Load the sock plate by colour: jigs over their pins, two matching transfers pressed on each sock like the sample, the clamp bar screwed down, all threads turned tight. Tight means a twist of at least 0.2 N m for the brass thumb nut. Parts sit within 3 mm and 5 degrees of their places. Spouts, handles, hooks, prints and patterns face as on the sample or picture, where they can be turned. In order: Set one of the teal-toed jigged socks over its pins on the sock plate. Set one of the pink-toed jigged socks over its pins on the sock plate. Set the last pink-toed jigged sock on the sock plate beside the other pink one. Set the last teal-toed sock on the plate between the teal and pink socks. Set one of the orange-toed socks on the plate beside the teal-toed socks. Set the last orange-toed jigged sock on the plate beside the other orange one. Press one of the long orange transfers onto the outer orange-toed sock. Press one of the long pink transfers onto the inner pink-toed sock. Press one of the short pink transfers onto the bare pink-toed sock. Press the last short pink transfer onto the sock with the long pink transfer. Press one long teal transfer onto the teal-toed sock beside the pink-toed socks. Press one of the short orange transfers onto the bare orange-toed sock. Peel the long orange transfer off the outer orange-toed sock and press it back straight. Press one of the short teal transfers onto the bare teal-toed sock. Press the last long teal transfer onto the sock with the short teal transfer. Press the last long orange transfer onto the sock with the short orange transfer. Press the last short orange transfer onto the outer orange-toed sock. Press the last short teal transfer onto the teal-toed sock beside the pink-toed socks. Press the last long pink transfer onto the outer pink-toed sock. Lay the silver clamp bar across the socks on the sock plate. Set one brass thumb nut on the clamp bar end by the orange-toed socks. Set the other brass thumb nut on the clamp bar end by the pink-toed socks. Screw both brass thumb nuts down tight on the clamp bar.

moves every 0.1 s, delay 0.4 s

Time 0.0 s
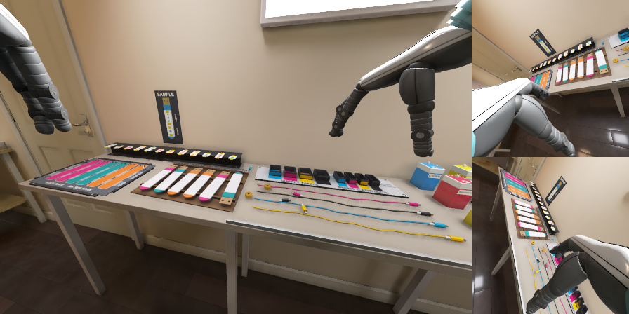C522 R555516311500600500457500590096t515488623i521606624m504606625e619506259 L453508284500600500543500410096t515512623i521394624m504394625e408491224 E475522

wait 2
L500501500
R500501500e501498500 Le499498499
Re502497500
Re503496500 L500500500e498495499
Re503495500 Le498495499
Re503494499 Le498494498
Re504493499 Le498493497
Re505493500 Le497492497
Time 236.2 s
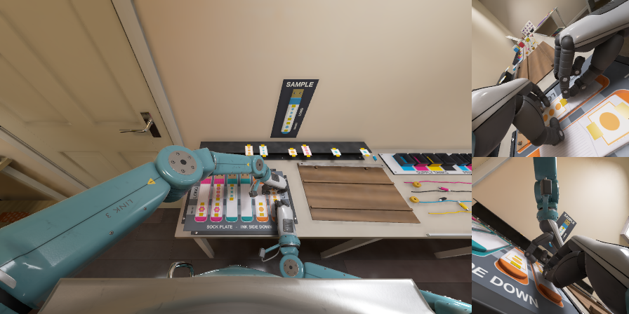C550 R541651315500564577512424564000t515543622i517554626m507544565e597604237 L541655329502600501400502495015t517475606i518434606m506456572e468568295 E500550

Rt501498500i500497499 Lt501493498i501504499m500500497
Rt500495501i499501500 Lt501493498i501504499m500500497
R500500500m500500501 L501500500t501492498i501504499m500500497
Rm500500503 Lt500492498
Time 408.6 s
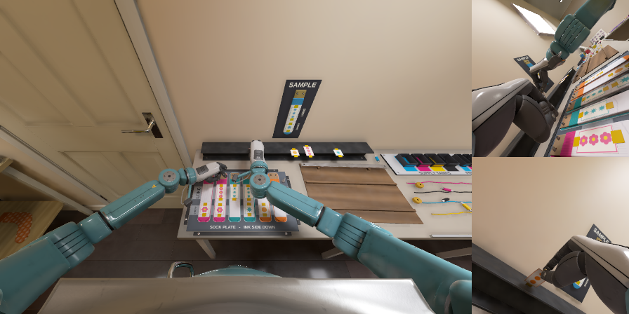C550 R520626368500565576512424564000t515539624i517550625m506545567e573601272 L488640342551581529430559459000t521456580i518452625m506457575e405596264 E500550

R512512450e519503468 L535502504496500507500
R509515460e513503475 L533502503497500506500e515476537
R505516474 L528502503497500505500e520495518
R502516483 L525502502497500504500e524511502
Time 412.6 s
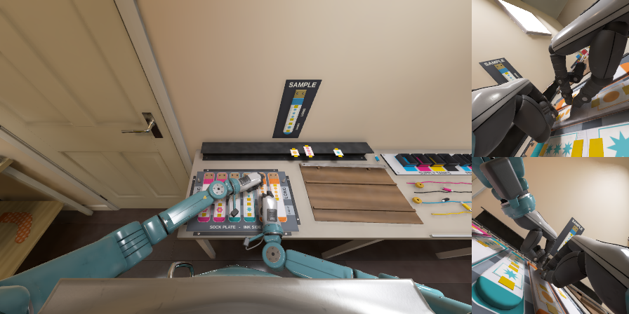C550 R529648322500564577511424564000t515539624i517550625m506545567e587608243 L527651336551581529430559460000t521456580i518452625m506457575e436605267 E500550

Rt500499500i500501500 Li500502499
R500499500 L498509500i500504499
R500498501t500498499i499503500
R500498500t500498499i499505500
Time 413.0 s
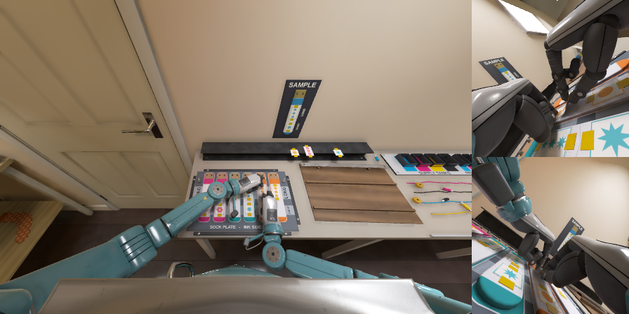C550 R529648322500564577511424564000t515538624i517551625m506545567e587608243 L527652337552580530430559460000t521456580i517450625m506457575e438606266 E500550

R500498500t500495499i498513501m500500501 Li500505498
R500498499t500494500i498515499m500499504 L498508500
R500498497t500494500i499509499m500499505
R500499496t500495501m500499505 Li500504499
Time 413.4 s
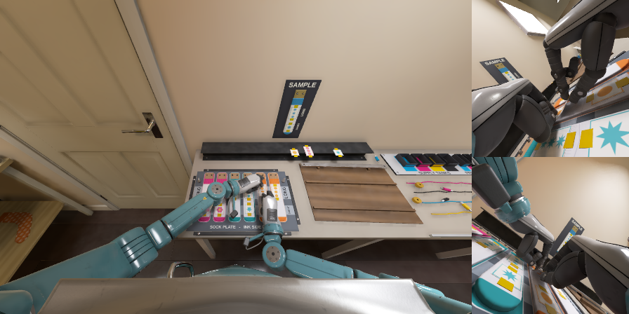C550 R529648323500564577512424564000t515536624i517549625m506545567e588608243 L527652337552580530431560460000t521456580i517449625m506457575e439606265 E500550

R499499496i500500501
R500499496t500500501m500500502
R500500498t500504500m500500502 Li501508497
R500500498t500505500 Li501509497
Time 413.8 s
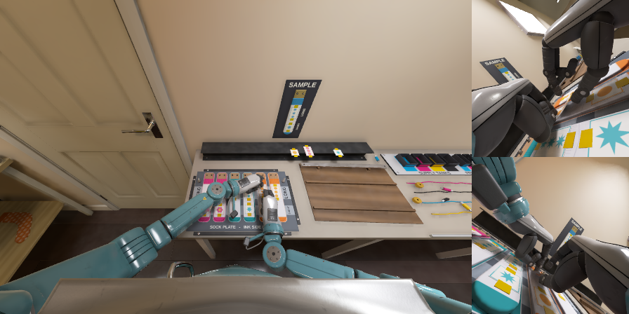C550 R529647322500564577512424563008t515529624i515562625m506544572e588607243 L527652336552580530431560460000t521456580i517449625m506457575e439606265 E500550

R500500497 Li501509497
R501500494t500502500
R500500491 Li501510497
R500500490
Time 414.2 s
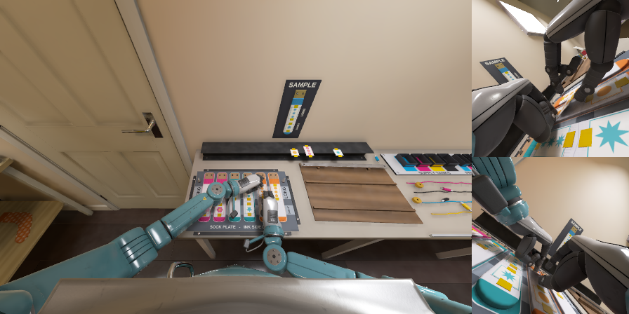C550 R528647321500564577511424564008t515530625i516561626m506543574e588607242 L527652336552580530431560460000t521456580i517449626m506457575e439606265 E500550

R500500492 Li502510496
hold
R500501499
hold
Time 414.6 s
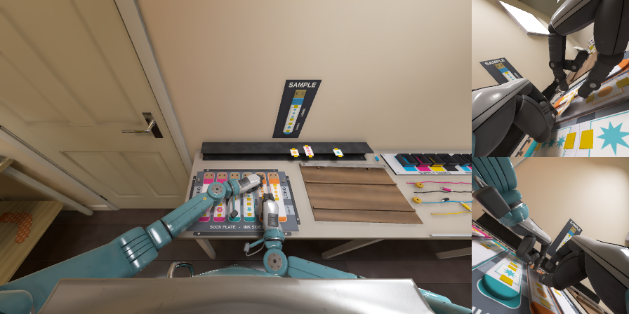C550 R528647317500564577511424564005t515532625i516561626m506543574e589607240 L527652337552580530431560460000t521456580i517450625m506457575e439606265 E500550

Li501511496
hold
hold
Li502511496
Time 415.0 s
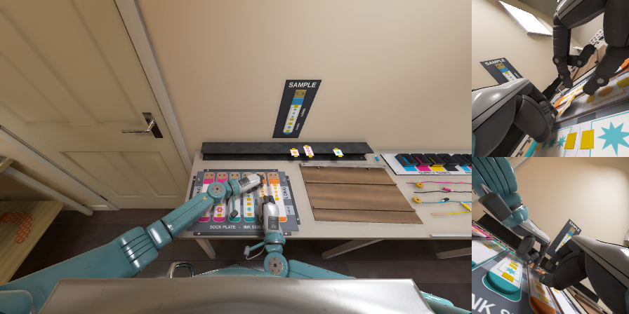C550 R528647315500564577511424564005t515532625i516561626m506543574e589607239 L527652337552580530431560460000t521456580i517450625m506457575e439606265 E500550

R500500502
hold
hold
hold
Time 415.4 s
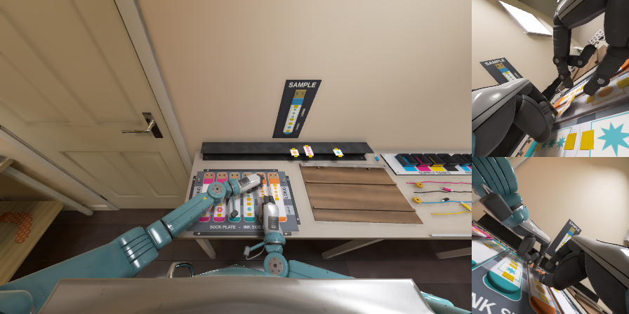C550 R528647315500564577511424564005t515532625i516561626m506543574e589608239 L527652337552580530431560460000t521456580i517452625m506457575e439606265 E500550

R508497501t500497500i500503500 L498507499
R518492501 L499504500
R530487503e528486500 L500500501
R538485507500501501500e534481502 L501496501
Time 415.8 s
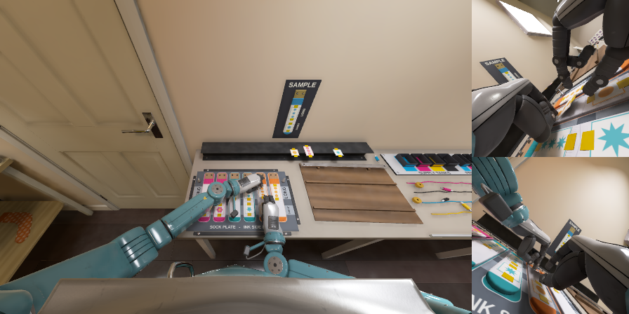C550 R528647316500564577511424564005t515532625i516561626m506543574e589608239 L527652337552580530431560460000t521456580i517452625m506457575e439606265 E500550

R539488519 L500497502
R535493532500500500500 L499500503i501507497
R532496543 L499504502i499497501
R530499548 L498507501
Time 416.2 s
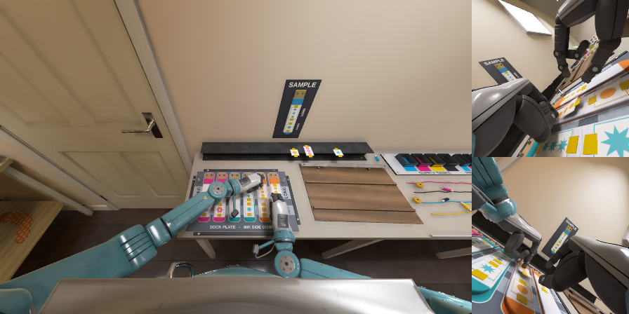C550 R538643316500564577512424564009t515529625i516564626m506543574e596604239 L527652337551581530430559460000t521456580i518456623m506457575e438605266 E500550

R529501550 L499505500i499496501
R529501550 L500502500
R530501550e501492525 L501498497i499496501
R529501549e498492525 L502495491i499495502
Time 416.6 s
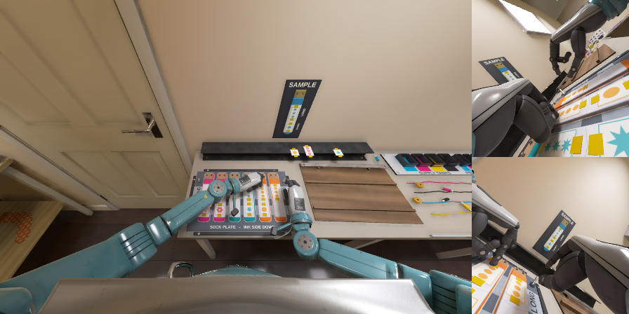C550 R552640331500564577512424564009t515529625i516564626m506543574e606597243 L527652338551581529430559460000t521456580i518457623m506457575e438605267 E500550

R524500542e496494521 L502496484
R518500531e495496516 L500499480i500498501
R510500517 L499505484
R504500507 L499507491e498502495
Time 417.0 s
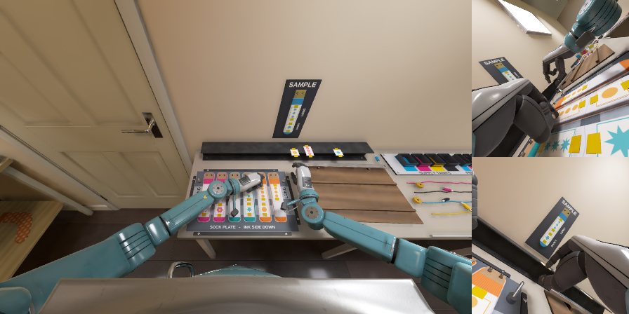C550 R565640352500564577512424564009t515529625i516564626m506543574e606594252 L527651336551581529430559460000t521456580i518455624m506457575e437605267 E500550

L500503497e497498503
L500499497e494496506
L501496492e498503493
R500500500 L502494487e501510480
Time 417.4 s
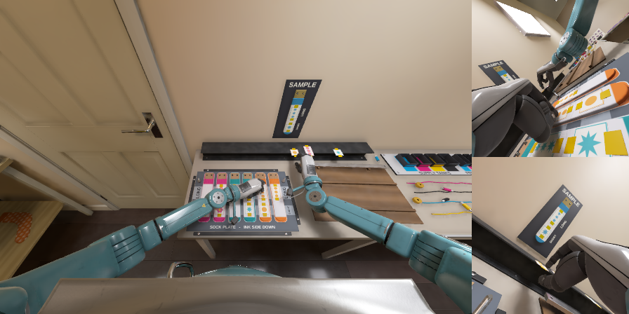C550 R571640363500564577512424564009t515529625i516564626m506543574e605592260 L527652330551581530430559460000t521456580i517452625m506457575e432605266 E500550

L501496485e502511477
L499502484e500508480
L499506487e497504490
L498508493e495499501
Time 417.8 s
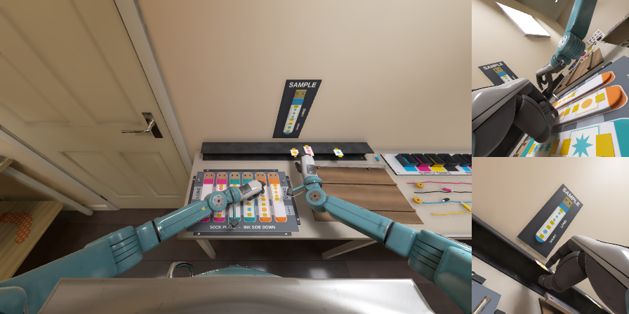C550 R571641363500564577512424564009t515529625i516564626m506543574e605592260 L527651327551581529430559460000t521456580i517452625m506457575e430605265 E500550

Le496498504
L499502499
L500495499
L500487499i500503499
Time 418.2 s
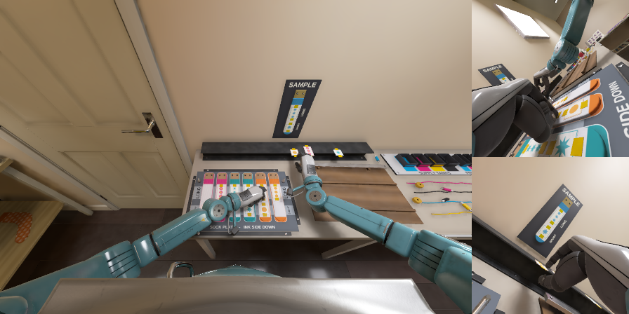C550 R571640363500564577512424564009t515529625i516564626m506543574e605592260 L527652322551581530430559460000t521456580i517452625m506457575e431608258 E500550

L496478498
L489473496i500501500
L488477496i500499500
L492487498e493501494
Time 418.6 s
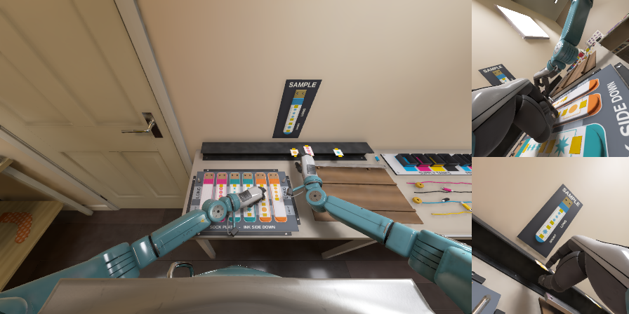C550 R571641363500564577512424564009t515529625i516564626m506543574e605592260 L527651321551581529430559460000t521456580i517451625m506457575e430609257 E500550

L496494499e495500499
Li500498501e498499500
Li500498501
hold
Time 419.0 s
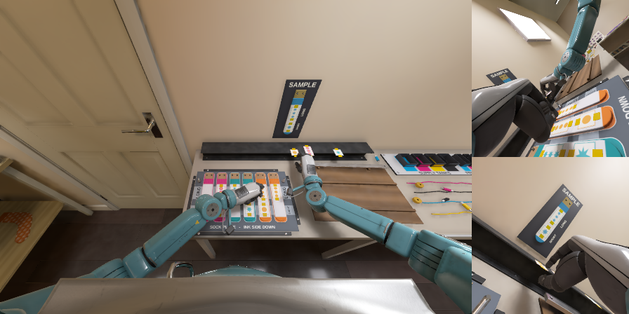C550 R571640363500564577512424564009t515529625i516564626m506543574e605592260 L523641320551581529430559460000t521456580i518454624m506457575e430611248 E500550

hold
hold
hold
R500500499
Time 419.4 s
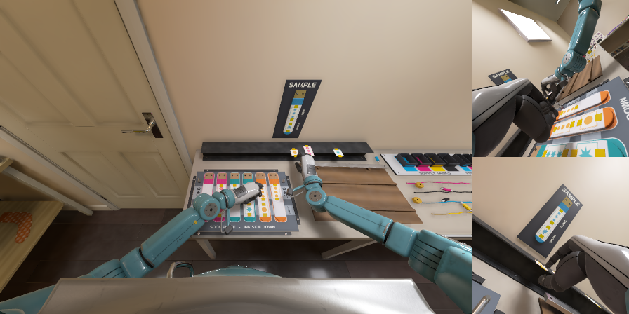C550 R571641363500564577512424564009t515529625i516564626m506543574e605592260 L522640320551581529430559460000t521456580i518452625m506457575e429611248 E500550

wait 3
R499500503
R499500507
R499499511
R499499514t500505500i500497500
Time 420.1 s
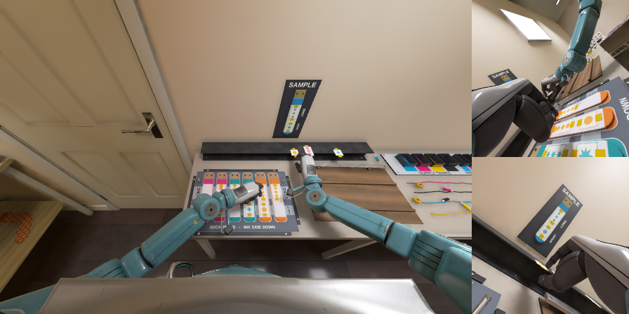C550 R571641363500564577512424564009t515529625i516564626m506543574e605592260 L523640320551581530430559460000t521456580i518452625m506457575e429611248 E500550

R499499513t500507500i500495500
R500499509i500495500
R500499505t500506500i500494500
R500498502t500506500i501494500
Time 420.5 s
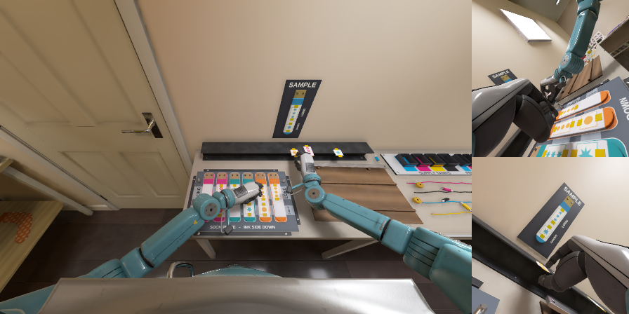C550 R571640366500564577512424564009t515529625i516564626m506543574e603593261 L523640320551581530430559460000t521456580i518452625m506457575e429611248 E500550

R500498500t500505500i501494500
Rt500505499i501494499
Rt500505498i501494498m500500499
Rt500506498i501493498m500500497
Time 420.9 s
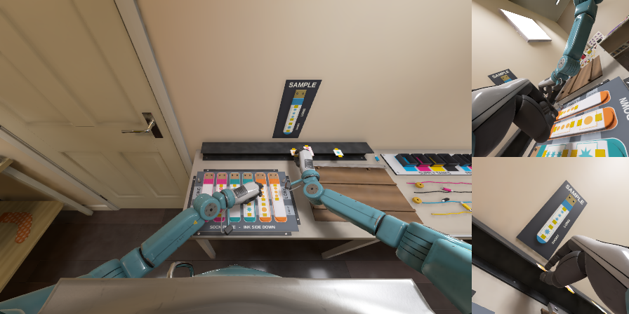C550 R571640370500564577512424564000t515538625i516557626m506543574e601593264 L523640320551581529430559460000t521456580i518452625m506457575e429611248 E500550

hold
Rm500500497
Rm500500497
R500499500m500500497
